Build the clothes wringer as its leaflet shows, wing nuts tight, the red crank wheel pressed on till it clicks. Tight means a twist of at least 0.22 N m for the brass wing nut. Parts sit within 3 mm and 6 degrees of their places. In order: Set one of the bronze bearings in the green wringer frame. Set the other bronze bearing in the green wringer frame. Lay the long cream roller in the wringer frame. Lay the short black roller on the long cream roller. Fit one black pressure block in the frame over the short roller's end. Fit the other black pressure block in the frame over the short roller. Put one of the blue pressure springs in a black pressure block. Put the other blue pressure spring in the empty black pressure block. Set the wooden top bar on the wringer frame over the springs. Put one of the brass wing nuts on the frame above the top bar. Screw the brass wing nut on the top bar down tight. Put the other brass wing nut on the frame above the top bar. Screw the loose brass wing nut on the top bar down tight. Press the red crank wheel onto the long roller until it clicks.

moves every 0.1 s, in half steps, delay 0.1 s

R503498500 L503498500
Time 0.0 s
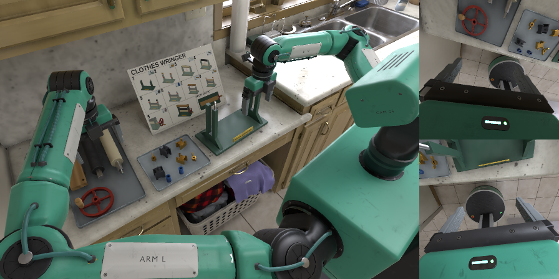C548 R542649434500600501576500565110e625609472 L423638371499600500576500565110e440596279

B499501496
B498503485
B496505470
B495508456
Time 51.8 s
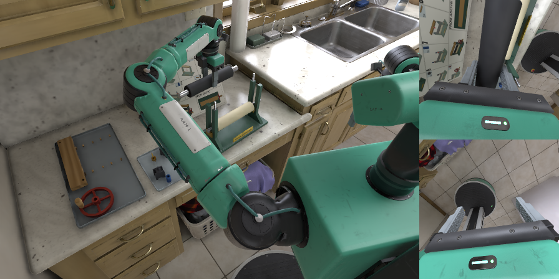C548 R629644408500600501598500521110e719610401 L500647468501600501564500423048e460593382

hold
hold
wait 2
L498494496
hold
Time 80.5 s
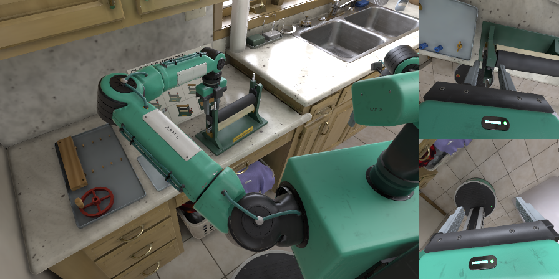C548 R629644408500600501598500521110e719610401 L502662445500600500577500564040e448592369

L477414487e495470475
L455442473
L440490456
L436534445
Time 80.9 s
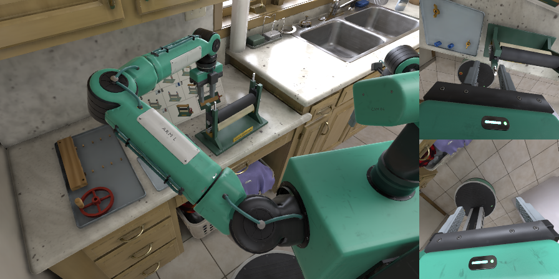C548 R629644408500600501598500521110e719610401 L496647442500600500577500564040e446586363

L444566439
L458576438e459536449
L468578438e465534454
L470578439e468538456
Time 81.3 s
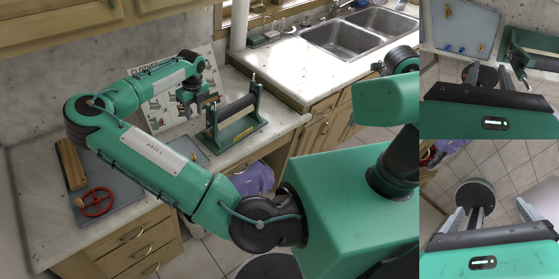C548 R629644408500600501598500521110e719610401 L485661429500600500577500564040e436593351

L470582439e468540454
L469582436e473540455
L471582438
L472580439e475550454
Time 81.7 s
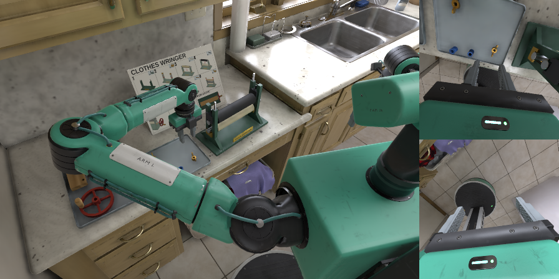C548 R629644408500600501598500521110e719610401 L478678417500600500577500564040e430601341

L474570446e478556457
L478562451
L483546463502500501500
L490530474
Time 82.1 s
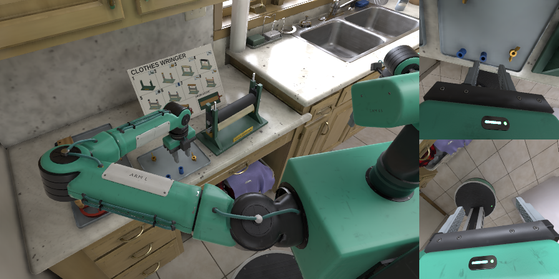C548 R629644408500600501598500521110e719611401 L473693406500600500577500564040e425611331

L496514486
hold
hold
hold
L498516499500500500494
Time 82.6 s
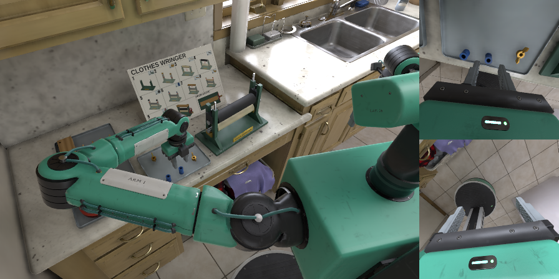C548 R629644408500600501598500521110e719611401 L472696404500600501577500564040e424614328

L494534498
L494542498e501528511
L498538499
L501530498
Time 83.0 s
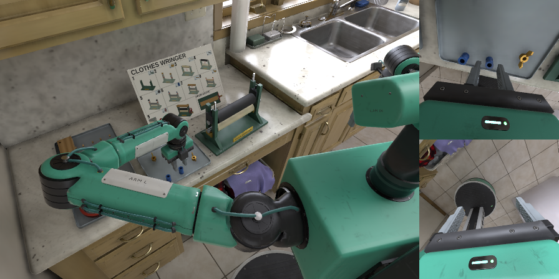C548 R629644408500600501598500521110e719611401 L471702404500600500577500564034e424616329

L501522498
hold
hold
L501498498
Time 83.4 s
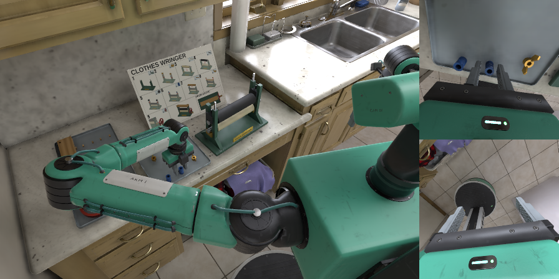C548 R629644408500600501598500521110e719610401 L471707404500600500577500564034e424619330

hold
L501500498500500500466
hold
hold
hold
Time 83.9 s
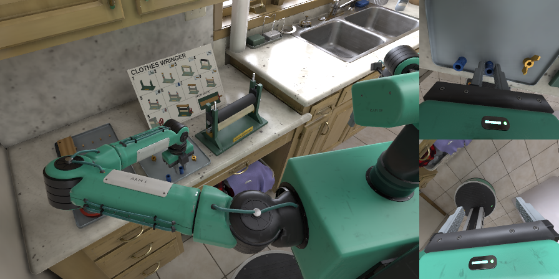C548 R629644408500600501598500521110e719610401 L471707404500600500577500564018e424619330

hold
hold
L501468498500500500507
L502438501
L507412511
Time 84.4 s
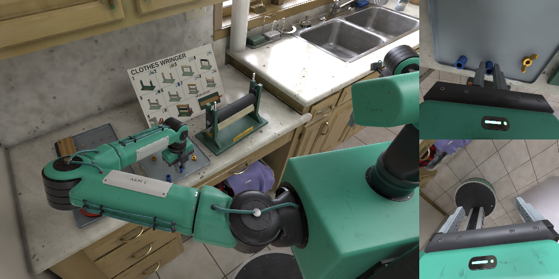C548 R629644408500600501598500521110e719610401 L471703404500600500577500564018e424618329

L514404521e507466516
L521402540
L527408553
L530412561
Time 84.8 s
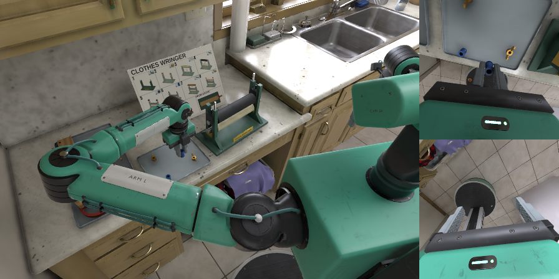C548 R629644408500600501598500521110e719611401 L474684411500600500577500564018e425612331

L532416565
L534420569e533456571
L537424571e537456571
L540426571e542460572
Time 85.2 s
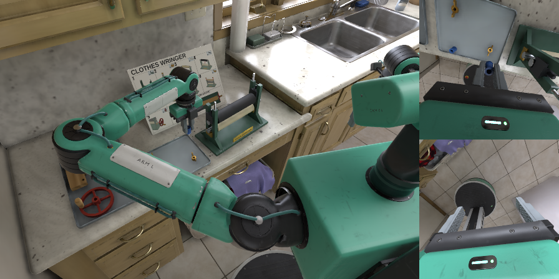C548 R629644408500600501598500521110e719611401 L481667425500600500576500564018e430604344

L543430571e546464573
L547434572e552464573
L555438575
L564446573
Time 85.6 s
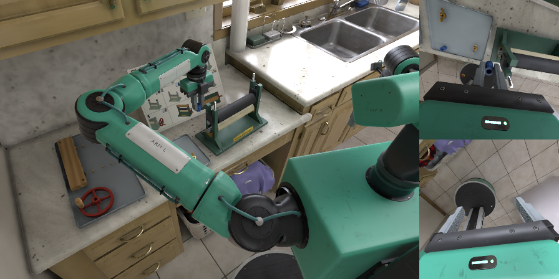C548 R629644408500600501598500521110e719610401 L490653440500600500577500564018e439596358

L570458570
L578472566e572484576
L585482564e577486573
L590490560e581492571
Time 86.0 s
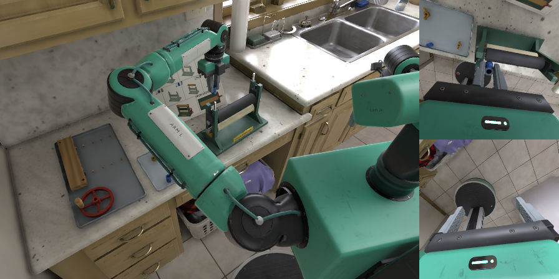C548 R629644408500600501598500521110e719610401 L506645455500600500576500564018e453591374

L590494560e585498569
L590496560e589502565
L590496560
L590496560
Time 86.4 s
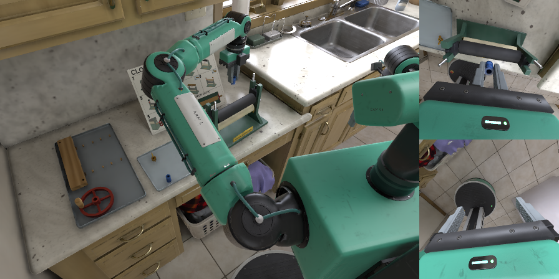C548 R629644408500600501598500521110e719610401 L525644468500600500576500564018e470589388

L586498559
L578498553
L569498548e599514537
L551496536
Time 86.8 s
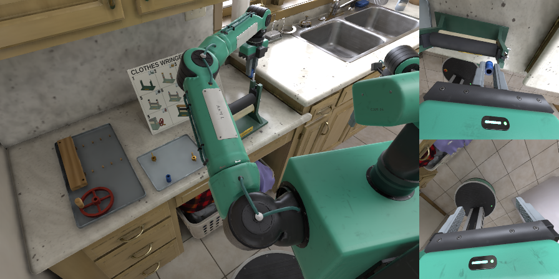C548 R629644408500600501598500521110e719610401 L543644480500600499577500564018e491593400

L534498522
L514500509
L502498501
hold
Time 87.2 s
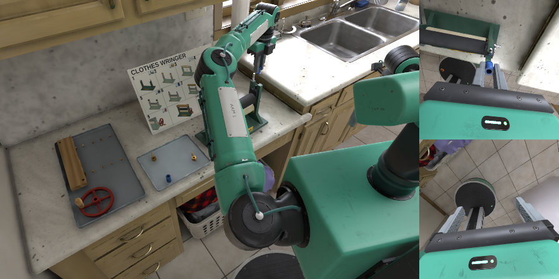C548 R629644408500600501598500521110e719610401 L550644485500600500577500564018e503594403

hold
hold
hold
hold
L497498495
